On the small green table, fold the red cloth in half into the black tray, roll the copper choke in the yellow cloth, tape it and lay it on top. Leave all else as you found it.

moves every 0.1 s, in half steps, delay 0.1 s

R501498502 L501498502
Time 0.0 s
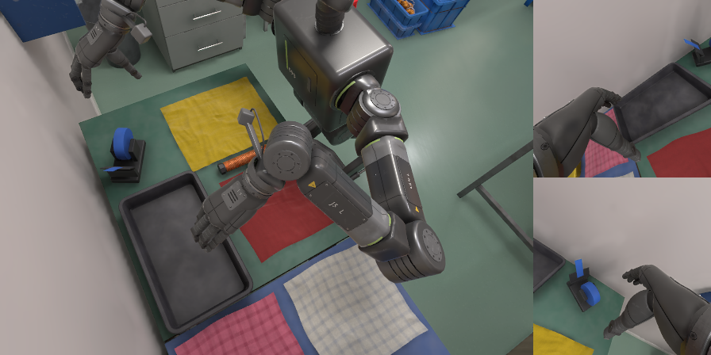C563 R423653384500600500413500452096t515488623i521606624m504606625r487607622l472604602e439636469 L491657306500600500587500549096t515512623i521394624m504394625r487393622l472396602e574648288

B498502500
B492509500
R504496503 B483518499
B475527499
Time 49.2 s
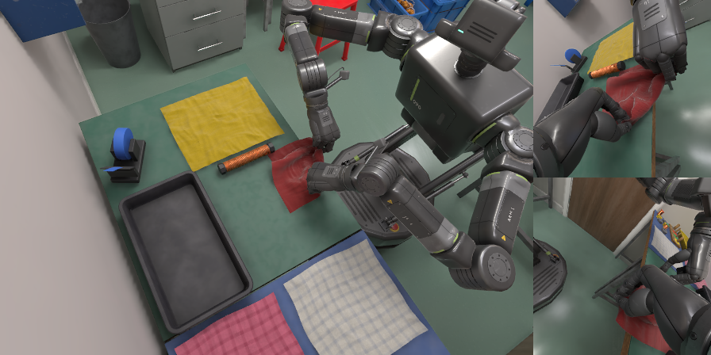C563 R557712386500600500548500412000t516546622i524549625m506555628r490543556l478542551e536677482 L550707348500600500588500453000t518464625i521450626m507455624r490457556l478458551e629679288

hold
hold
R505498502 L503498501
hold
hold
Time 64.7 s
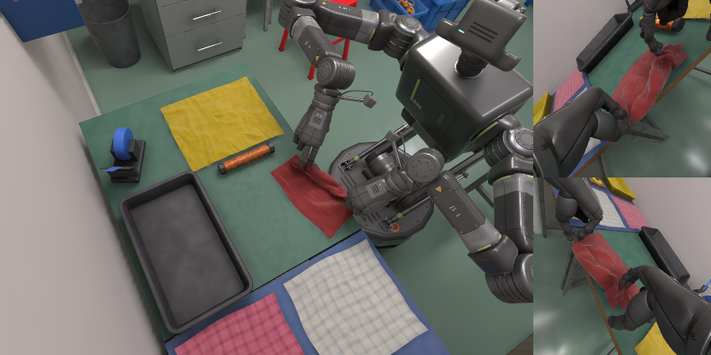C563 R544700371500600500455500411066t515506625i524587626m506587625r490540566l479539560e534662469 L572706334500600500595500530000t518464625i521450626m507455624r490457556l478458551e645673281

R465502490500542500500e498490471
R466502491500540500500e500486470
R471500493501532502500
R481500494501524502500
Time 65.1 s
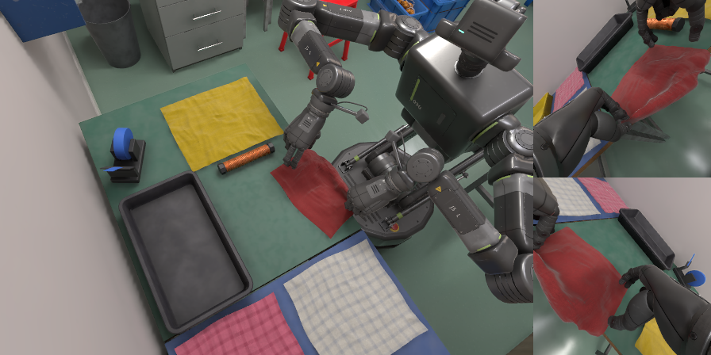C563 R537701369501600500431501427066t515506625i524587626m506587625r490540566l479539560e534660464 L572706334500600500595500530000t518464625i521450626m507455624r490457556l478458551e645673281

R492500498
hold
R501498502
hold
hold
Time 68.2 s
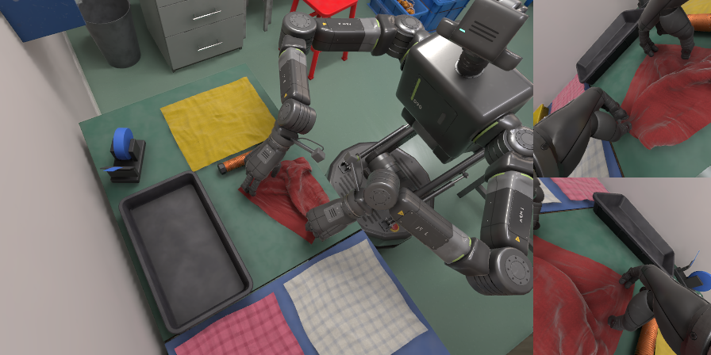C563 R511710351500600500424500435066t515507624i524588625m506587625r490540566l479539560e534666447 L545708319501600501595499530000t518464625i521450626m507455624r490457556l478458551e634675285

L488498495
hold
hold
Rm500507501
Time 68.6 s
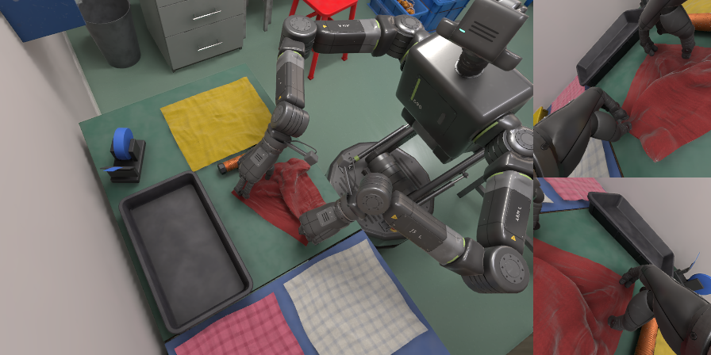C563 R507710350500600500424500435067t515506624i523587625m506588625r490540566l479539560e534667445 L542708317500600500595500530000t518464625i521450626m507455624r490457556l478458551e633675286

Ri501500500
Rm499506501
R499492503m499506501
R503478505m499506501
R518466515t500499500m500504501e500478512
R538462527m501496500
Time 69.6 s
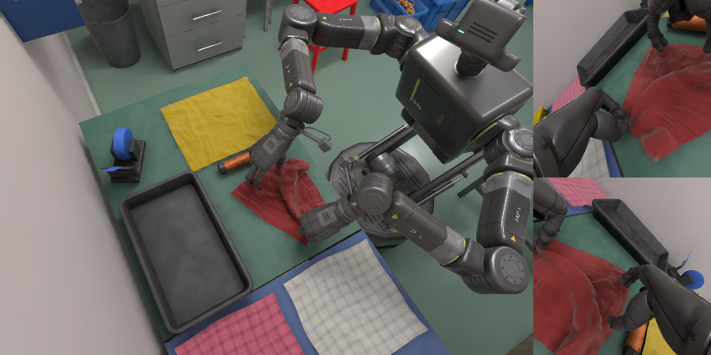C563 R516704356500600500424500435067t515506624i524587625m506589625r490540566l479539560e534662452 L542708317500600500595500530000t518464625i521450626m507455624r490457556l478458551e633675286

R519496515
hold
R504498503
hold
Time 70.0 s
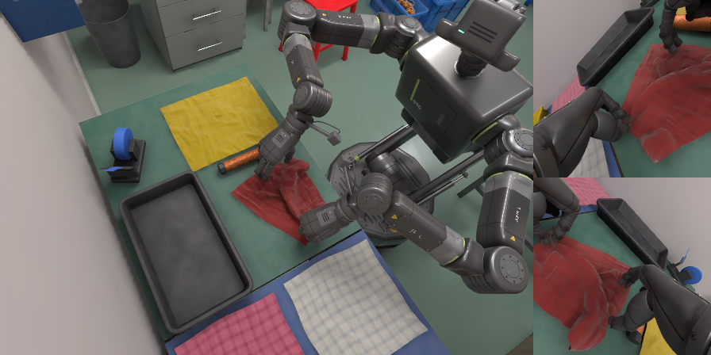C563 R520704359500600500424500435067t515506624i524587625m506587625r490540566l479539560e534662455 L542708317500600500595500530000t518464625i521450626m507455624r490457556l478458551e633675286

hold
L516496509
L533494519e514492492
L542500523
L538506520
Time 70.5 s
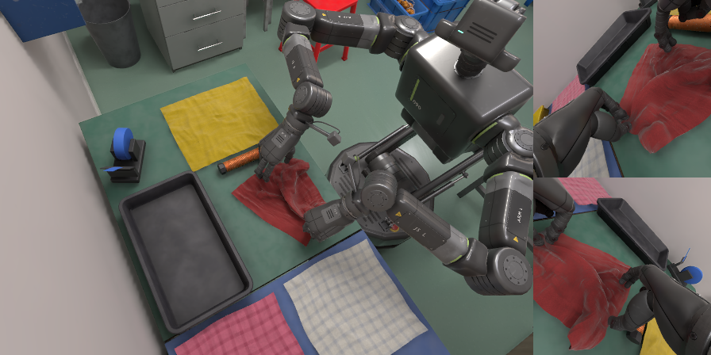C563 R520704359500600500424500435067t515506624i524587625m506587625r490540566l479539560e533662455 L545708320500600500595500530000t518464625i521450626m507455624r490457556l478458551e634675285

L524508514
hold
hold
hold
Lt499481492i499512495m498505497
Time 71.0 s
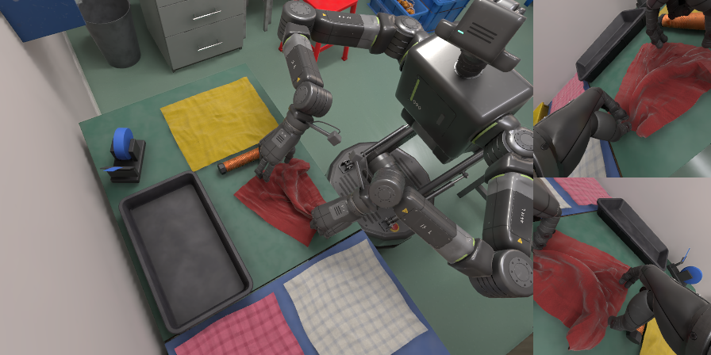C563 R520704359500600500424500435067t515506624i524587625m506587625r490540566l479539560e533662455 L549709322500600500595500530000t518464625i521450626m507455624r490457556l478458551e637675284

Lt498493497i502501499m500495500r499500503l500500502
Lt497507499i502487500m501480502r500503505l500501503
Lt497512500i501483500m501476502r500502505l501502507
Lt497514501i500484500m500480501
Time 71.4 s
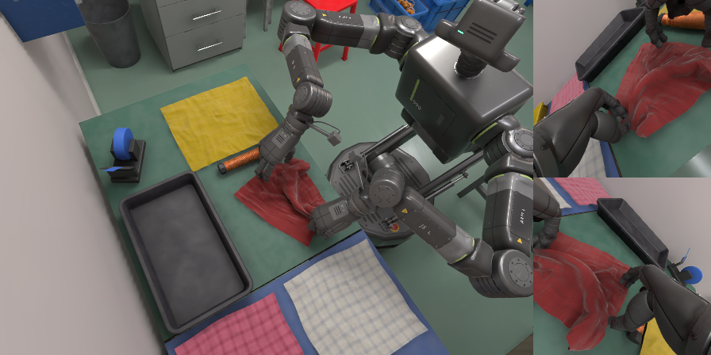C563 R520704359500600500424500435067t515506624i524587625m506587625r490540566l479539560e533662455 L549709322500600500595500530000t518463623i523447626m506449624r490458559l478459553e637675284

Lt499508501i500491500m499491500r500500502l500501504
Lm500498500r500500502
Lr500500502l500500501
Lr500500502
Lt500499500r500500502
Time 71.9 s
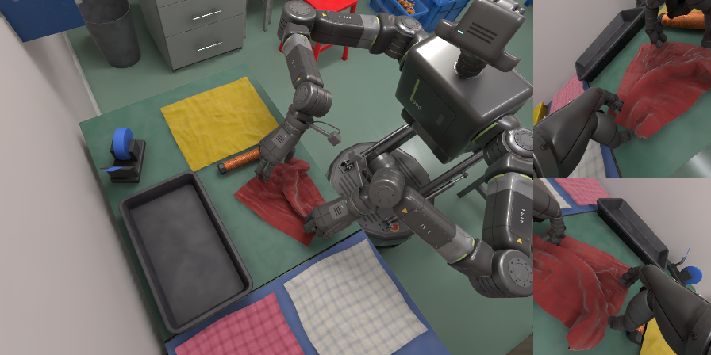C563 R520704359500600500424500435067t515506624i524587625m506587625r490540566l479539560e533662455 L549709322500600500595500530031t515476625i523431626m506430625r490460563l478461559e637675284

Lr500500502
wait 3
L500480500
L494464497
L477452487498500508500
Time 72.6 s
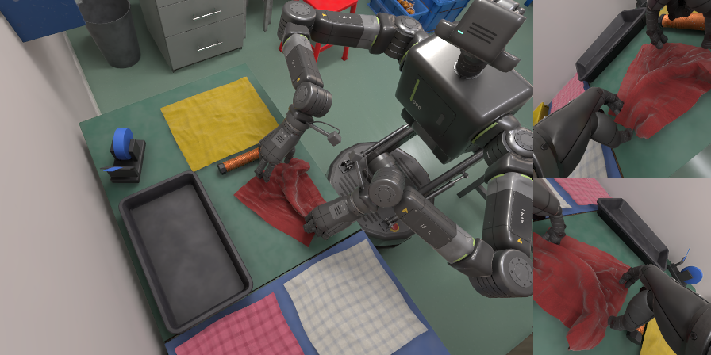C563 R520704359500600500424500435067t515506624i524587625m506587625r490540566l479539560e533662455 L549709322500600500595500530030t515476625i523430626m507431625r490460566l479461559e637675284

L459456479495500516500
L444474469491500525500
L438494465490500528500
L444506469492500527500e498518501
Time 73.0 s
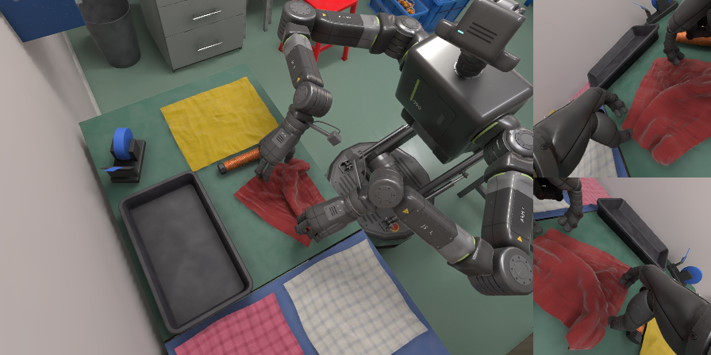C563 R520704359500600500424500435067t515506624i524587625m506587625r490540566l479539560e533662455 L540701316488599496595512530030t515475625i523430626m507431625r490460566l479461559e635673285

L458504477494500522500
L477500487
L494500497498500505500
hold
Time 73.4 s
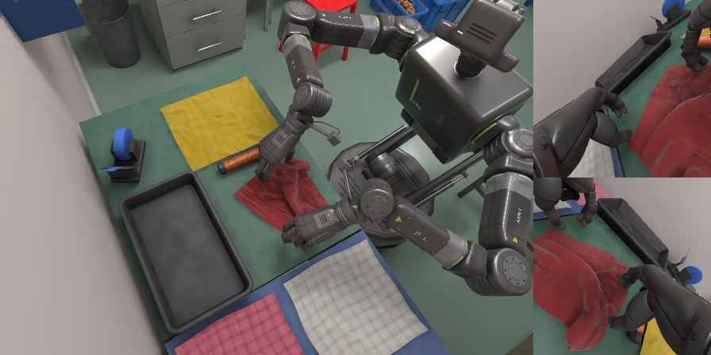C563 R520704359500600500424500435067t515506624i524587625m506587625r490540566l479539560e533662455 L532702312477597493593524529030t515475625i523430626m507431625r490460566l479461559e635676285

hold
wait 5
L502508504
L500520504
L500530504
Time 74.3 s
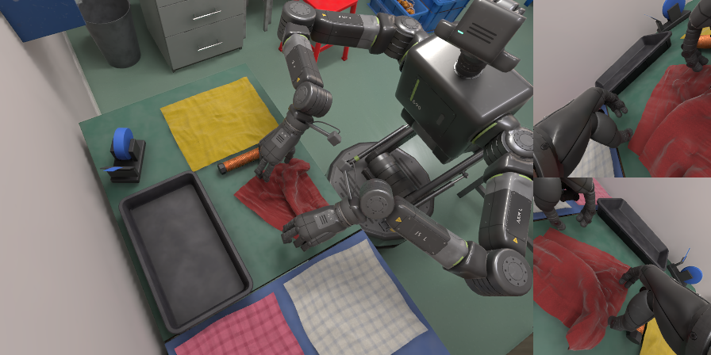C563 R520704359500600500424500435067t515506624i524587625m506587625r490540566l479539560e533662455 L532702312476597493592525529030t515475625i523430626m507431625r490460566l479461559e635676285

L501530502
L501528502
L501520502
L501510502
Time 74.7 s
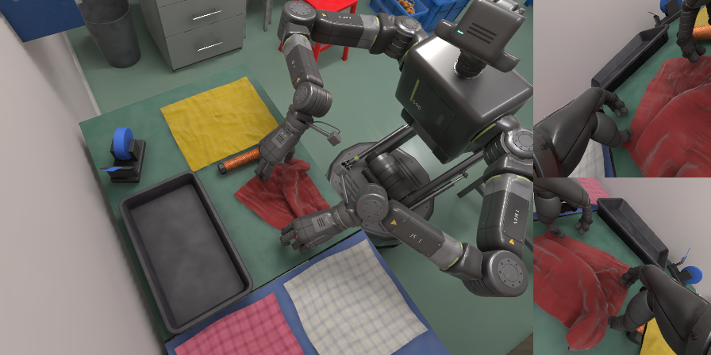C563 R520704359500600500424500435067t515506624i524587625m506587625r490540566l479539560e533662455 L532709312476597493592525529030t515475625i523430626m507431625r490460566l479461559e635680285

hold
L500510500
Lt501502500
hold
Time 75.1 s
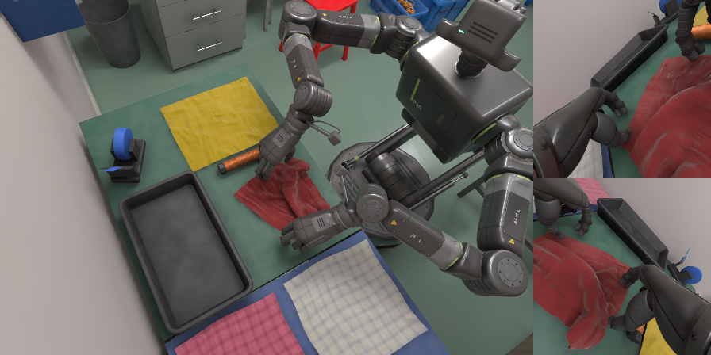C563 R520704359500600500424500435067t515506624i524587625m506587625r490540566l479539560e533663455 L532709312476597493592525529029t515474624i523430626m507431625r490460566l479461559e635680285

L493510495
L479508486
L464510476t501501501
L454512470
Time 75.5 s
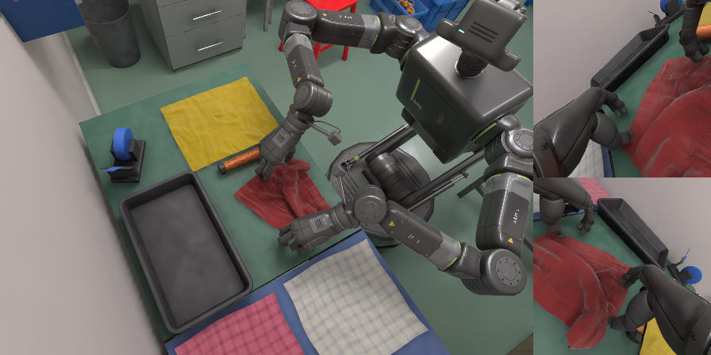C563 R521704360500600500424500435067t515506624i524587625m506587625r490540566l479539560e533663455 L530709311477597493593524529034t516480624i523430626m507431625r490460566l479461559e634680285

L449514469t500495500e472500515
L448516467t499491500
L446514468t499489499
L445516471t499489499
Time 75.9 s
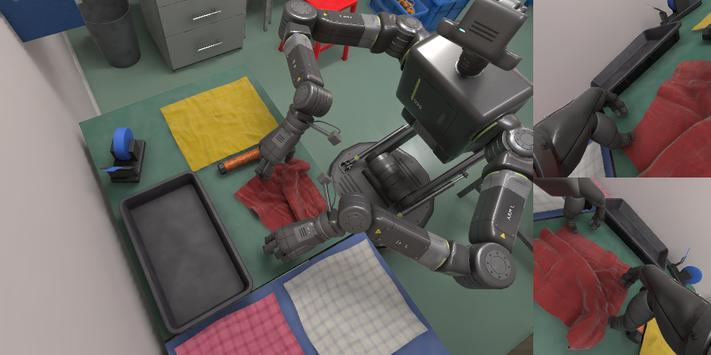C563 R520704360500600500424500435067t515506624i524587625m506587625r490540566l479539560e534662454 L520708306477597494593523529036t516482625i523430626m507431625r490460566l479461559e629679288

R500498500 L448514476t499490499
L452512478t500490499
L464512483t500492499
hold
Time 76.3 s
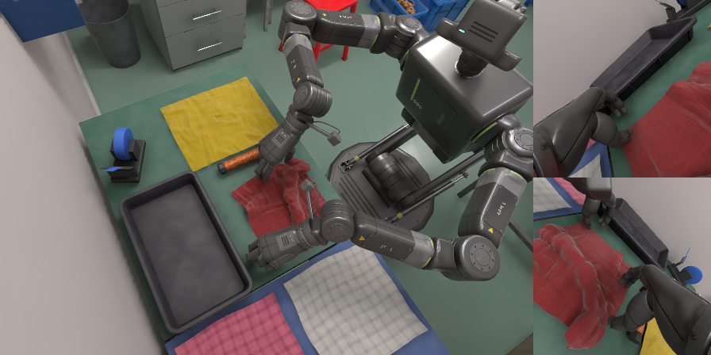C563 R520704359500600500424500435067t515506624i524587625m506587625r490540566l479539560e533663454 L512709302477597493593523529030t515476625i523430626m507431625r490460566l479461559e622679293

L495510496
Lt501496499
Lt501497499
Lt501499500
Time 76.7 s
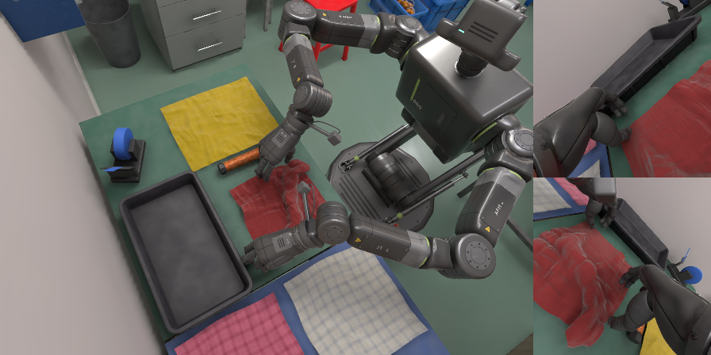C563 R520704359500600500424500435067t515506624i524587625m506587625r490540566l479539560e533662455 L509709301477597493593524529026t515472624i523430626m507431625r490460566l479461559e620679294

hold
L500498500t500505500i500496500m500496500
L500480500t500513500i500490500m500490500
L511460508501500497500t500522500i500486500m500484500
L533446523502500492500t500521500i500487500m499481500e508466493
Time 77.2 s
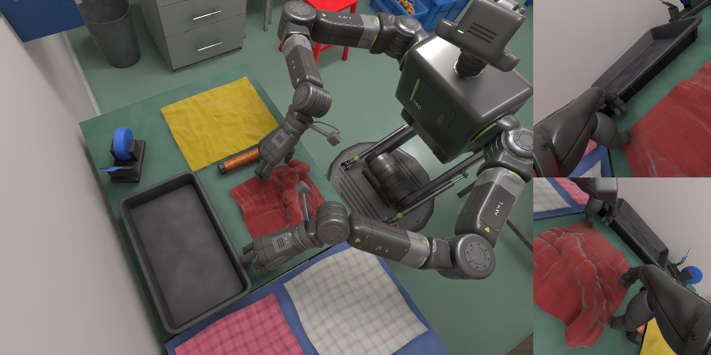C563 R520704359500600500424501435067t515506624i524587625m506587625r490540566l479539560e533662455 L509708300477597493593524529041t515480624i523423626m507424625r490460566l479461559e620678294

L558452539504500486500t500511501m499488500e516466487
L572472549506500481500t500503501m500497500e520474487
L579490553506500478500t500499500m500502500e520486487
L580496554506500478500e517488489
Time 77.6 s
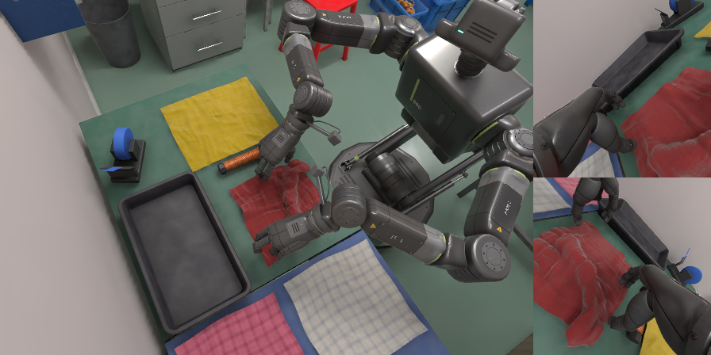C563 R520704359500600500424500435067t515506624i524587625m506587625r490540566l479539560e533662455 L519700307484599495594516530068t515495625i523413626m506410625r490460566l479461559e623673291

L573498551506500478500e513490491
L560498543506500481500
L541496530
L522496515502502495500
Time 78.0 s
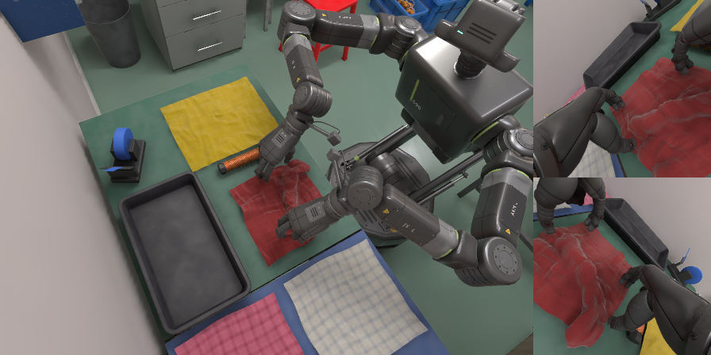C563 R520704359500600500424500435067t515506624i524587625m506587625r490540566l479539560e533662455 L534700317499600500595501530066t515494624i523413626m506412625r490460566l479461559e626670289

hold
hold
hold
R500502496500504500500e501496490 L506510499500504500500
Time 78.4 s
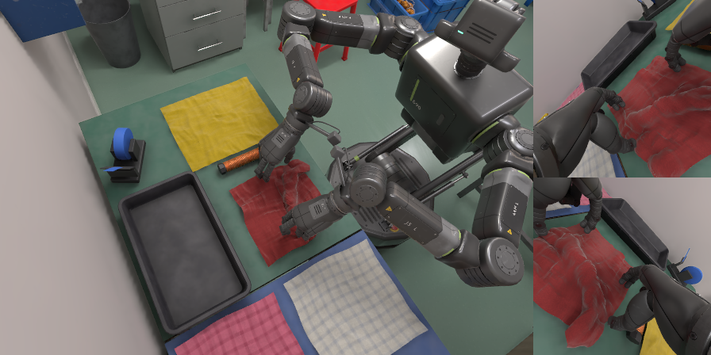C563 R520704359500600500424500435067t515506624i524587625m506587625r490540566l479539560e533662455 L536700318500600500596500530066t515494624i523413626m506412625r490460566l479461559e627670289

R499506489500508500500 L509520495500506500500
R499508485500510500500 L513528491500510500500
R497508486500510500500 L511528492500510500500
R498504492 L509516495
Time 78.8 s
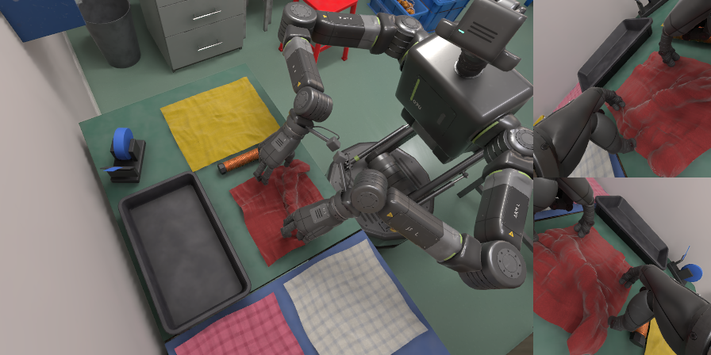C563 R520705357500600500421501439067t515506624i524587625m506587625r490540566l479539560e534662452 L537704317500600500597500525066t515494624i523413626m506412625r490460566l479461559e629672288

hold
L501498502
hold
hold
hold
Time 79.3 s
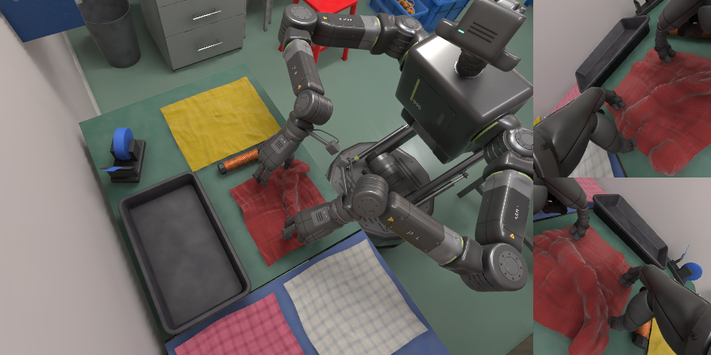C563 R520706356500600500419500441067t515506624i524587625m506587625r490540566l479539560e534662451 L538706317500600500597500523066t515494624i523413626m506412625r490460566l479461559e631673287

R501506502 L501506502
R501514502 L501512502
R501520502 L501518502
R501520502 L501518502
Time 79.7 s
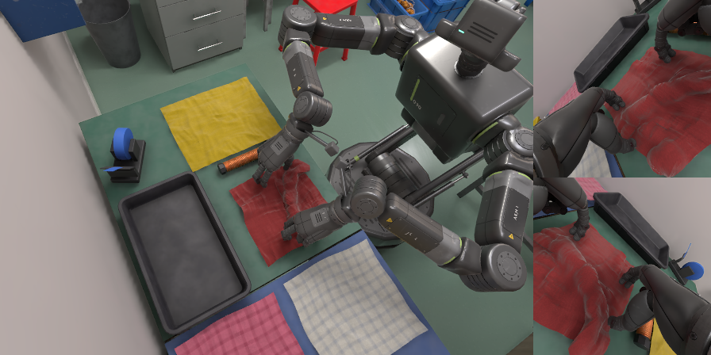C563 R519707356500600500419501441067t515506624i524587625m506587625r490540566l479539560e534663451 L538707317500600500597500523066t515494624i523413626m506412625r490460566l479461559e631674287

R501518502 L503520501
R501516502 L504518503
R503510501 L503510501
Rt500501500
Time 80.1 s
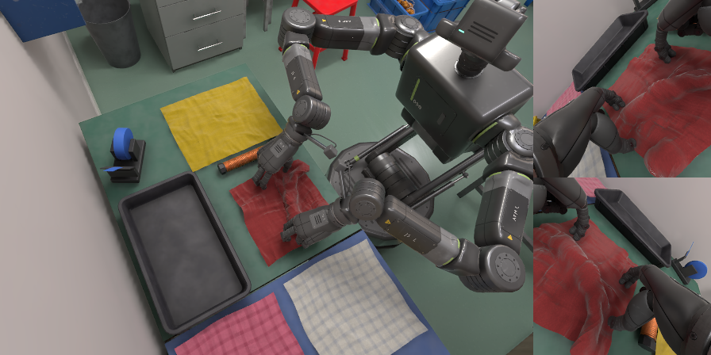C563 R519710356500600500419500441067t515506624i524587625m506587625r490540566l479539560e534665451 L538710317499600500597501524066t515494624i523413626m506412625r490460566l479461559e631676287

L501510502m501501500
hold
Lm501501501
R500508500t501506500i500493500m501495500 L500510500t500493501i500504500m500506501
R497508499t501512500i500488500m501489500 L497510499t500488500i500510499m500511500
R495508498t501513500i500487500m500488500 L495510498i500511500m500512500
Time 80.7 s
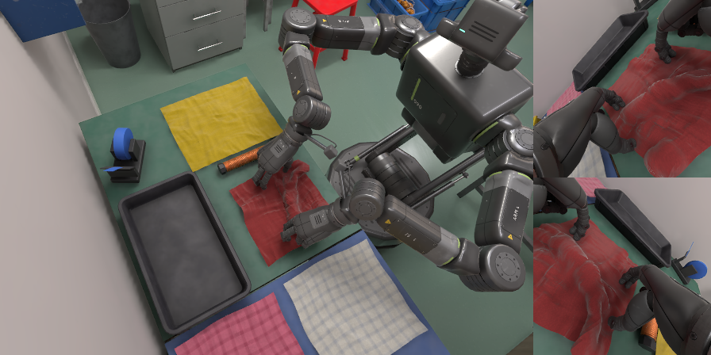C563 R519710356500600500419500441066t514506624i524586625m506587625r490540566l479539560e534665450 L538710317499600500597501524066t515494624i523414626m506413625r490460566l479461559e631676287

R495510498t500501500i499488500m500488500 L495510498t500501500i500512500m500499500
R493510499i499488500m500488500 L496510497i500512500m500497500
R493510499i499488500m500489500 L496510497i500512500
R494510501i500501500m500489500 L496512497t501494500i500502499m500504500
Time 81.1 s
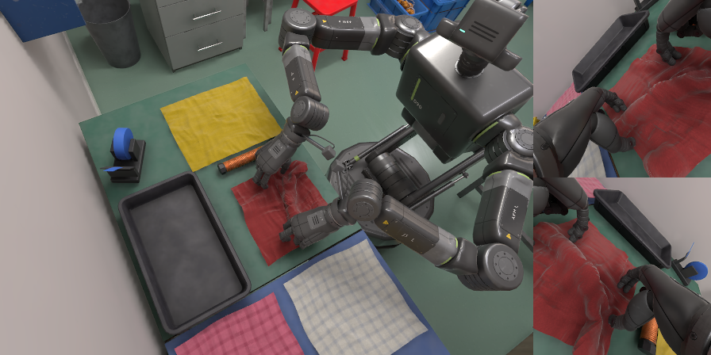C563 R518710355500600500420500441052t515508624i524576625m506575625r490540566l479539560e534665450 L536710316499600500597501524056t514491624i524424626m506417625r490460566l479461559e630676287

R494510501t501509500i499496499m500499499 L496512497t501480499i499506498m500511499r500500498l500500498
R494510501t501522498i499491498m500495498r500500498l501501498 L496510497t502468495i498511497m500516497r500500497
R491510500t502534494i498485496m499491495r500500497l501500497 L493510495t502464493i498512497m499516496r500500497l501500497
R490510499t503535493i498483496m499488496r500500497l501500497 L490510494t503466492i499512497m499513497r500500497
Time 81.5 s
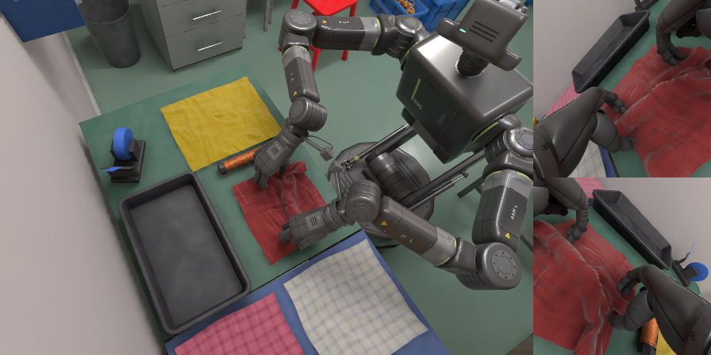C563 R517710355500600500420500440042t515511624i524569625m506565624r490540565l479539559e534666449 L535710316500600500597500524043t515487624i523433624m506424624r490460564l478461558e629676288

R489508497t503530493i499488497m499489497r500500497l501500497 L491506496t502479494i499512498m500511498r500500497l501499498
R492504498t502519494i499491498m500491498r500500497 L495504496t501490497i499510499m500510499r500500497l501499498
R492502498t501515495i499491498m500492498r500500497l500500498 L495504496t501491497i499510498m500508499r500500497l500500498
R492502498t501515495i499491498m500491498r500500497l500500498 L495506496499500498500t501487495i499511497m500507499l500500498
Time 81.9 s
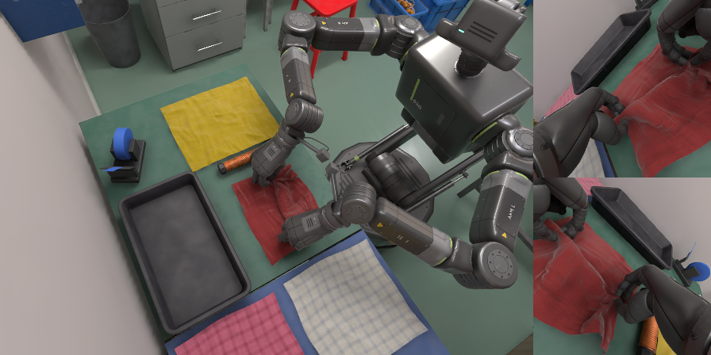C563 R515711354501600500419501441000t516538620i522554622m505553621r490540561l479539556e534666449 L533711315500600500597500523001t517458619i522445622m506440621r490460561l479460555e628676288

R492504498t501516494i499489497m499490497l500500498 L493506495t501485495i499512497m500507499r500499497l500500498
R492504498t501515494i498490497m499491497r500501497l500501498 L493506495t501484494i498512496l500499498
Rt501512497i498492499m500492498l500501498 Lt501485495i498512497m500506499
Rt500507498i499495499m501496499 Lt500489497i498510498m500503500r499499499l500499499
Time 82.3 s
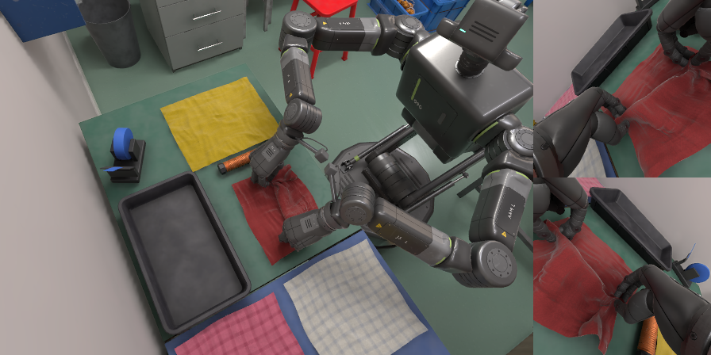C563 R514711354500600500420500441000t517536621i523551623m505550622r490540558l479540553e534666448 L532711314500600500597500523000t517460621i523447624m506445622r490459558l479460552e627676289

Rt500505500i500496500m501497500r499501499l500501499 Lt499493498i499507498m500501500l500499499
Rt499503500i500497500 Lt499495500i499506499m500500501r500499499
Rt499502500i500499500m500498500r500502500 Lt499497500i499504499m500499501r500499499
Rt499501500i500499500m500498500r500501501l500500501 Lt499499501i499503500m500499501r500499500
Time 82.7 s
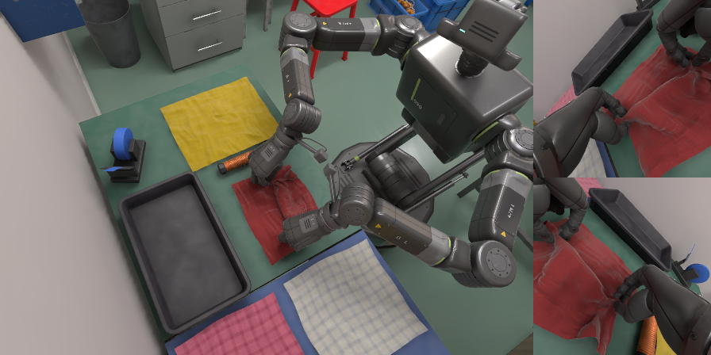C563 R513711353500600500420500441000t516534623i523549624m506549624r490541556l478541551e534666448 L532710314500600500597500523000t517463622i523450625m506445623r490458556l478458551e627676289

Rt499500500m500499500r500500502l501500502 Lr500500501l501501501
Rt499503500m500498500r500499503l501499503 L502510499t500495499i500503499m500501500r500501503l501501503
Rt500510498i499496499m499495498 Lt501488496i499506497m500505498
Rt501517494i498492497m499492496r499500500l501500500 Lt501481493i497510496m499509496r500500501l500500501
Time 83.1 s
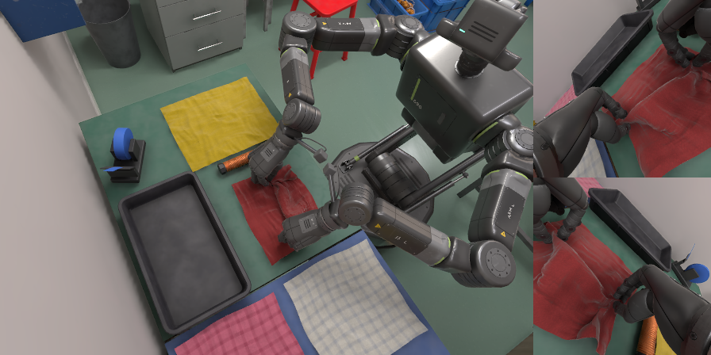C563 R513710353500600500420500441000t516534623i523549625m506548624r490542559l479541553e534666448 L531710314500600500597500523001t516464624i523451625m506444624r490458558l479459552e627676289

Rt501519493i497491496m499491495r500501498l500501498 Lt501481493i497510496r500499498l500499498
Rt501519493i497491496
Rm499490495r500501498l500501498 Lt502480492i497511495
Rt501520493i498490496r500501498 Lr500499499l500500499
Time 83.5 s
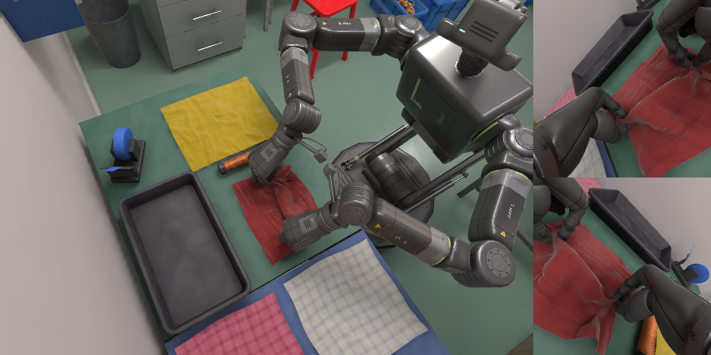C563 R513710353500600500420500441000t516534623i522549625m507548625r490542558l478541552e534666448 L532710314500600500597500523000t516463623i524451625m505448623r490458557l478458552e627676289

hold
hold
R502492504i497490496m498490495e501488502 L504492498t502481493
R503474505t501521493 L506474499m500506497r499500499
R503448505499500503500m498489495 L506446499499498503500t502481493e502470499
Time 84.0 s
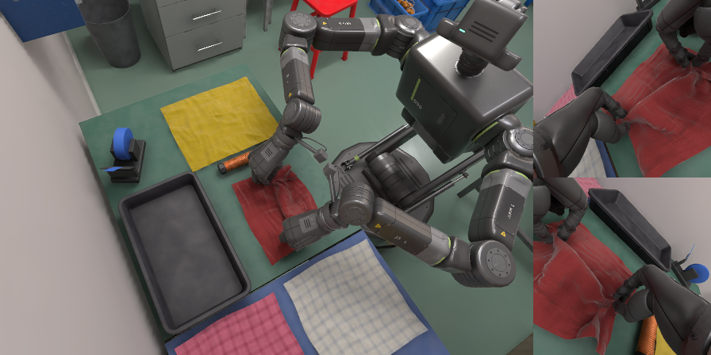C563 R513710353500600500420500441000t517534624i523548625m507548625r490543556l478542551e534665448 L532710314500600500597500523000t515463623i523450625m505448623r490457556l478458551e627676289

R503424505497498504500t501522492i497490495m497489494 L507426501t502481493
R502412504496496505500 L509412500498496505500
R496414502496494505500t501522492 L507414501497496506500
R492414498495494507500 L504412498498494508500i497513495
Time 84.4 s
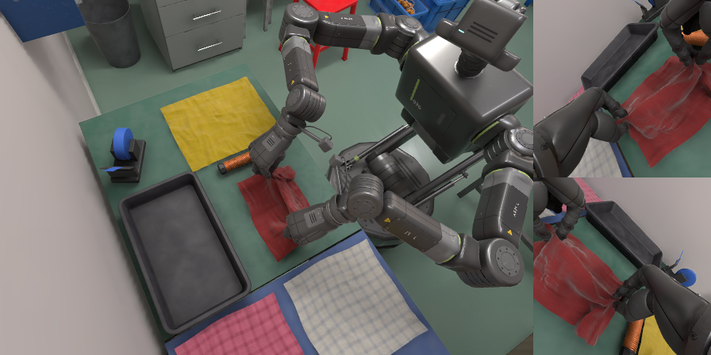C563 R513697354498600499420498440000t517534624i525548625m506547625r490543556l478542551e534659449 L533698314498600500597502525000t516462623i523449626m506449623r489457556l478458551e628669289

R489412497493494508500i495490496e507464496 L501414497499494510500
R492424498495494507500e507468496 L503424496499494510500m500505498
R493444499497494506500e505478497 L504444498497494506500t502480492
R496470500497496504500i497489495 L502468499
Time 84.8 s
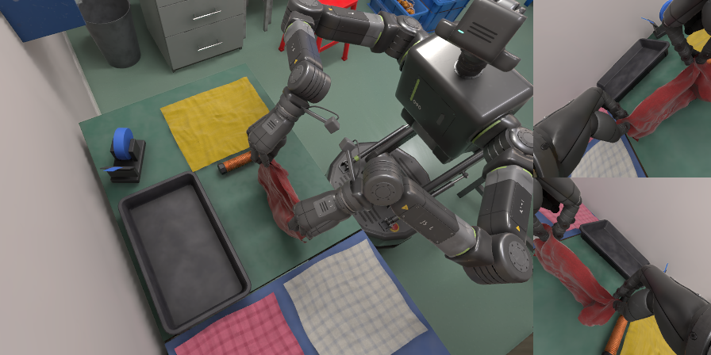C563 R511681353494600495423492437000t516535624i523548625m506547625r490543556l478542551e536652449 L533681313492600498596508528000t515462624i523450626m506449623r489457556l478458551e627663289

R498488501 Li497513494m499506497
hold
hold
hold
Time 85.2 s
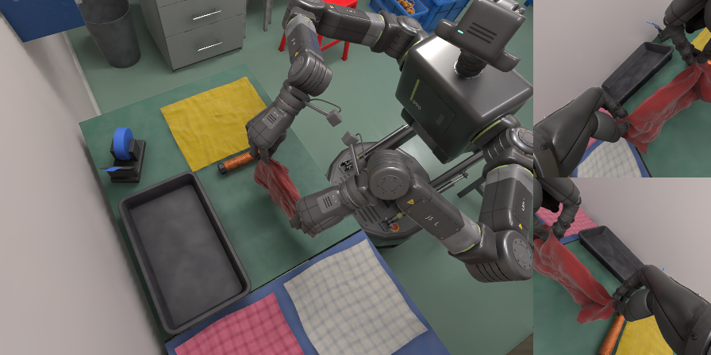C563 R511677353492600493424490435000t517535624i525548625m506547625r490543556l478542551e536651449 L533677312491600497595509530000t516462624i523449626m505450623r489457556l478458551e627661290

hold
hold
hold
hold
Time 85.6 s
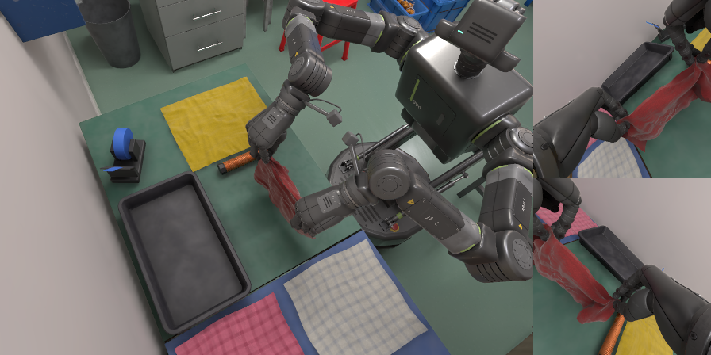C563 R511677353492599493424490435000t517535624i525548625m506547625r490543556l478542551e536651449 L533677313491600497595510530000t516461623i523449626m505450623r489457556l478458551e627661290

hold
hold
hold
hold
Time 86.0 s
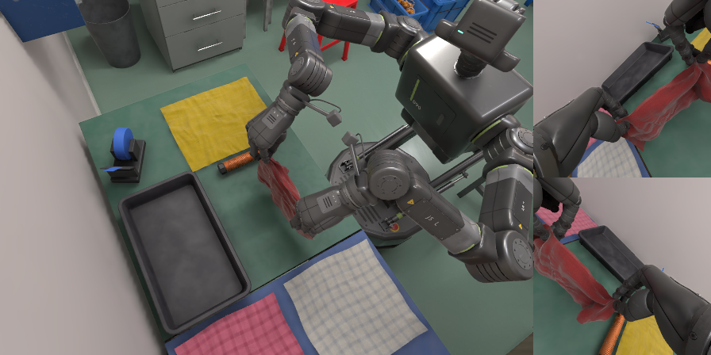C563 R511677353492599493424490436000t517535624i525548625m506547625r490543556l478542551e536651449 L533678312491600497595509530000t516461623i523449626m505450623r489457556l478458551e627661290

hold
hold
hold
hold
